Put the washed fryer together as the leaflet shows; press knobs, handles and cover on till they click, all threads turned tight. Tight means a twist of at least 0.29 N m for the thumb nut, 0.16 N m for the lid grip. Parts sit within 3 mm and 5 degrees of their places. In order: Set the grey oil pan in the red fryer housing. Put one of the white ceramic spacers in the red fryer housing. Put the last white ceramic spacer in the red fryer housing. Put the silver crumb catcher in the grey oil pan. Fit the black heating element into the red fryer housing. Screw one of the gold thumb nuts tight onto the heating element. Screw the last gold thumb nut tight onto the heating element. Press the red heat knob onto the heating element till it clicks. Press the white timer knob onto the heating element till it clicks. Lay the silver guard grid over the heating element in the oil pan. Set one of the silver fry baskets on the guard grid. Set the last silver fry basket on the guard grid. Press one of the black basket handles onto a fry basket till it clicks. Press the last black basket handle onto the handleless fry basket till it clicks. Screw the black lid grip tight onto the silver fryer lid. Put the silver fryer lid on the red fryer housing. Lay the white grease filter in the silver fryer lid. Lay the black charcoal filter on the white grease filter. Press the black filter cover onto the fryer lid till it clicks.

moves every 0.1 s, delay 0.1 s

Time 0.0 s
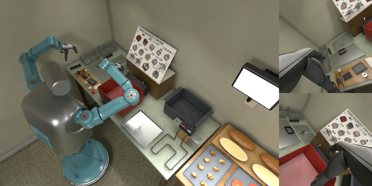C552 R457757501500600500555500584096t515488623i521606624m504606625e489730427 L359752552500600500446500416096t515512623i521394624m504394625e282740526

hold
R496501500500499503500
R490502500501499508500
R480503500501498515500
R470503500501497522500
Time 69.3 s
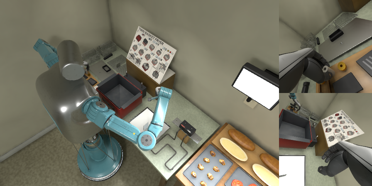C552 R532750437500600500498500600024t515527625i522567626m505566625e509720349 L368821578500600500442500418016t515469624i521438625m504438625e318715535

L500487500t500494499i500505499m500502500
L500480500t500493499m500503500
L500474500m500503499
L500473500t501492498i500505498
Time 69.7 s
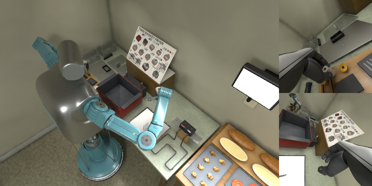C552 R532750437500600500498500600024t515527625i522567626m505566625e509720349 L368816578500600500443500418015t515469624i521439625m504439625e318710535

L500482499t501491498i500506498m500504499
hold
hold
hold
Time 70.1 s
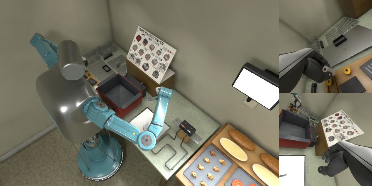C552 R532750437500600500498500600024t515527625i522567626m505566625e509720349 L368808578500600500442500418014t515468624i522439625m504440625e317703535

L506495498t501490497
L515489495500501500500i499506498
L526480490
L536474487500502500500
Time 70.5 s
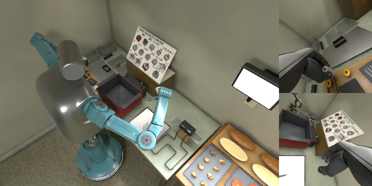C552 R532750437500600500498500600024t515527625i522567626m505566625e509720349 L371806577500600500442500418013t515468624i522439625m504440625e318702535

L542472485500502500500t501490497i499507498m500504498
L545473484500502500500t501489497
L547477483501503500500
L548480483501503500500i500508498
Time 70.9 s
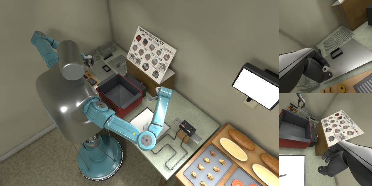C552 R532750437500600500498500600024t515527625i522567626m505566625e509720349 L388795571500600500440500420013t515468624i521439625m504440625e319700536

L547482483500502500500
L547482483500502500500e511576496
L548483483500503500500
L549483483501503500500t500491498i499506498
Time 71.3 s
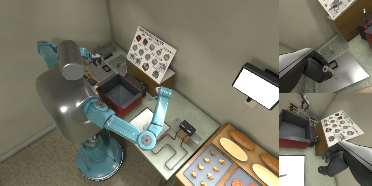C552 R532749437500600500498500600024t515527625i522567626m505566625e509720349 L408787564499600501437500422013t515468624i522440625m504440625e321724536

L550482483501503500500t500492498m501503499
L549482482501503500500i499505498
L549483482t500493498m501502499
L549484482500502500500t500494498i499504499
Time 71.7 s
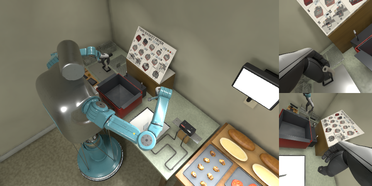C552 R532750437500600500498500600024t515527625i522567626m505566625e509720349 L429779556499600502434501425013t515468624i521440625m504440625e341746537

L549485482500503500500
L549487482501503500500t501491498i500506499m500503499
L550489482501503499500t501492498i500505498
L550492482
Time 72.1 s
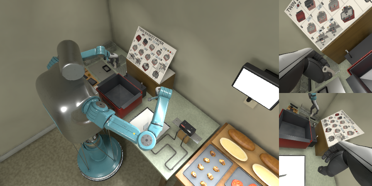C552 R532750437500600500498500600024t515527625i522567626m505566625e509720349 L450773548499600502431501427014t514469624i521439626m504440625e366752538

L548501482500502500500t501493498
L543509484501502500500
L527508490501502499500t501491498i499506499
Lt501490497i499506498
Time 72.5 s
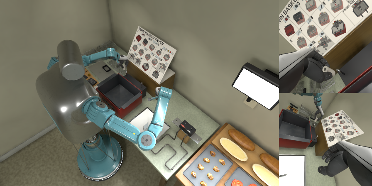C552 R532750437500600500498500600024t515527625i522567626m505566625e509720349 L470773541499600503429501430014t514469624i521440625m504440625e386753533

Lt501489497i499507498m500504498
Lt501490497
hold
hold
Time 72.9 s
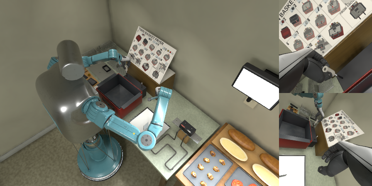C552 R532749437500600500498500600024t515527625i522567626m505566625e509720349 L472774540500600503428502430013t515468624i521440625m504440625e388753533

L500500501498500500500
L499501501496500500500
L499504501e498498502
L500508501
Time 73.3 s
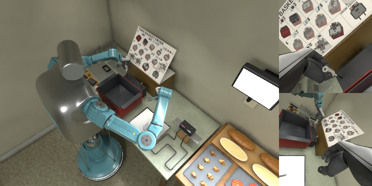C552 R532750437500600500498500600024t515527625i522567626m505566625e509720349 L472774540500600500428500430013t515468624i521440625m504440625e387753533

L500512500
L500518500
L500526500
L500533500
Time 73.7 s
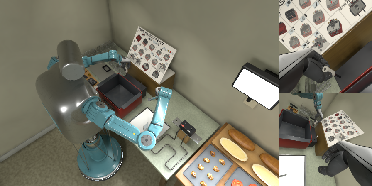C552 R532750437500600500498500600024t515527625i522567626m505566625e509720349 L472779540500600500428500430013t515468624i521440625m504440625e386754532

L500533500
L500527500
L500516500
hold
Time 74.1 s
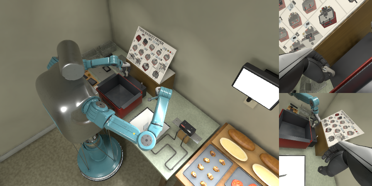C552 R532750437500600500498500600024t515527625i522567626m505566625e509720349 L472792540500600500428500430013t514469624i521440625m504440625e383759529

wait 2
Lt501494499i500503499m500501500
Lt500499500i500501500m500501500
Lt500501500i500499500m500499500
Lt500502500i500498500m500498500
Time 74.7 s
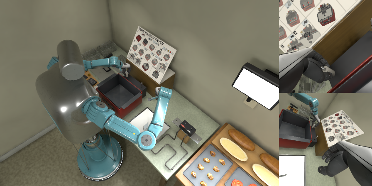C552 R532750437500600500498500600024t515527625i522567626m505566625e509720349 L472793540500600500428500430015t514470625i521439625m504440625e383759529

Lt500502500i500497500m500497500
Lt500503500i500497500m500497500
Lt501507500i500491500m500491500
Lt501506500
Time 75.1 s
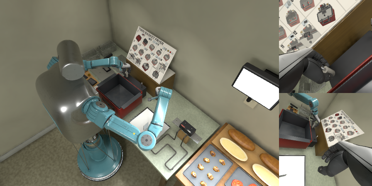C552 R532750437500600500498500600024t515527625i522567626m505566625e509720349 L472793540500600500428500430021t514473625i521436625m504437625e383759529

hold
hold
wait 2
L500499500
L500498500
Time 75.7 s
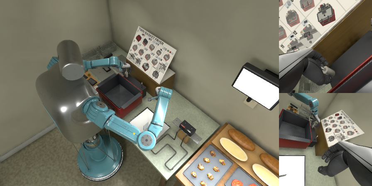C552 R532750437500600500498500600024t515527625i522567626m505566625e509720349 L472793540500600500428500430033t515478624i521429625m504429625e383759529

L500493501
L500487501
L500479500
L500471500
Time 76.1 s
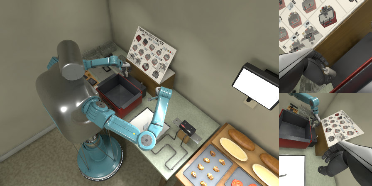C552 R532750437500600500498500600024t515527625i522567626m505566625e509720349 L472790540500600500428500430034t515478624i521429625m504429625e383758530

L500473500
L500486499
hold
L500500500
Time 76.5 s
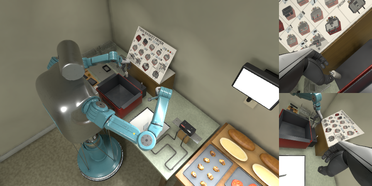C552 R532750437500600500498500600024t515527625i522567626m505566625e509720349 L472781540500600500428500430034t515478624i521429625m504429625e385756531

hold
L497497500t500501500i500499500m500498500
L492492500e494495506
L479489500
L464490500
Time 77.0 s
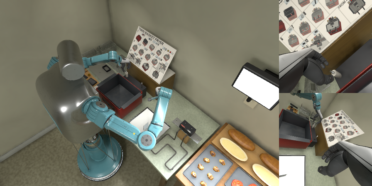C552 R532750437500600500498500600024t515527625i522567626m505566625e509720349 L471779540500600500428500430035t515478624i521428625m504428625e384755532

L453495498500501501500
L448501498
L447506498499501500500
L448508499499501500500
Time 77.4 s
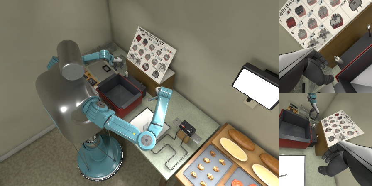C552 R532750437500600500498500600024t515527625i522567626m505566625e509720349 L453777540500600500428500431036t515478624i521428625m504427625e368755536

L448511499
L449515498500501501500
L450518498
L451520499500501500500e442458497
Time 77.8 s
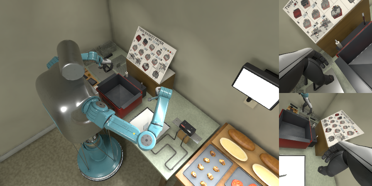C552 R532750437500600501498499600024t515527625i522567626m505566625e509720349 L431782539500600500427500432036t515478624i521428625m504427625e342750535

L452522499500501500500
L452522499
L452522499500501500500
L453523498500502500500
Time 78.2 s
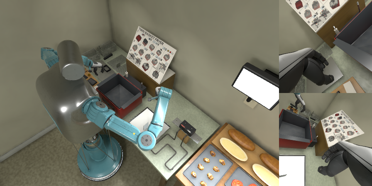C552 R532750437500600501498499600024t515527625i522567626m505566625e509720349 L410790539500600500426500433036t515478624i521428625m504427625e320728534

L453525497499502501500
L453526498499501501500
L454527499
L457529499500501500500
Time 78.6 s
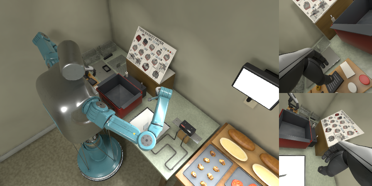C552 R532750437500600500498500600024t515527625i522567626m505566625e509720349 L390801538500600500424500435036t515478624i521428625m504427625e321702538

L468524499
L485512499
L497503500
hold
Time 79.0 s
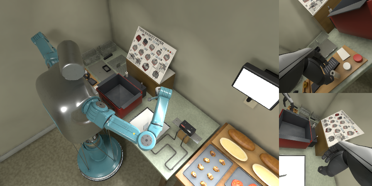C552 R532750437500600500498500600024t515527625i522567626m505566625e509720349 L377810538500600500424500436036t515478624i521428625m504427625e320702537

hold
L500504501
L500509501
L500516501
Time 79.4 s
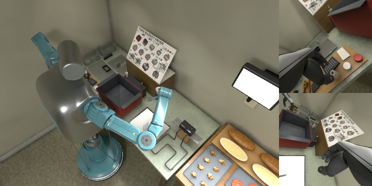C552 R532750437500600500498500600024t515527625i522567626m505566625e509720349 L377811538500600500424500435036t515478624i521428625m504427625e320703537

L500522500
L500522500
L500517500
L500509500
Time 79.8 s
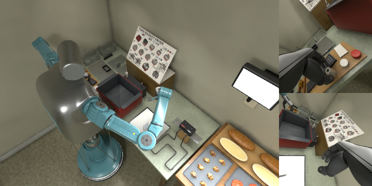C552 R532750437500600500498500600024t515527625i522567626m505566625e509720349 L377819538500600500424500435036t515478624i521428625m504427625e317712535

hold
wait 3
Lt500497500i500503500m501502500
Lt500491500i500508500m501508500
Lt500489500i500511500m500512500
